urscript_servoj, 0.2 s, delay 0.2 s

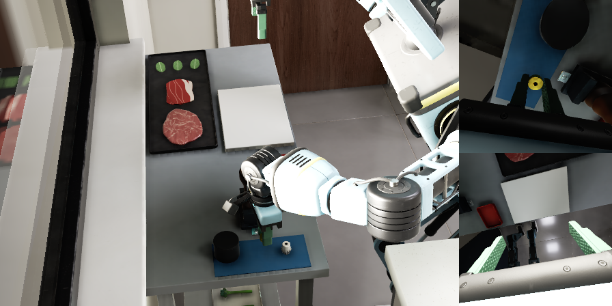R joints 159 45 -98 96 -60 106 -126, 465 -247 319, 1 0 -100, 0 -100 0, 110. L joints 136 45 -113 101 100 -77 61, 524 249 54, 0 -1 -100, 16 -99 1, 24. Torso joints 373. Camera 656 1341 1235, -4 -76 -65, -99 10 -5
servoj([2.7736, 0.7863, -1.7086, 1.6787, -1.0493, 1.8539, -2.2041]) # right
rq_move(0) # right
servoj([2.3797, 0.7929, -1.9783, 1.7636, 1.7436, -1.3362, 1.0712]) # left
rq_move(200) # left
set_torso([0.373])

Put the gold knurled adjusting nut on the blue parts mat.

servoj([2.7737, 0.7870, -1.7086, 1.6797, -1.0492, 1.8538, -2.2039]) # right
servoj([2.3243, 0.7881, -1.9896, 1.7599, 1.6979, -1.2917, 1.0843]) # left
rq_move(254) # left
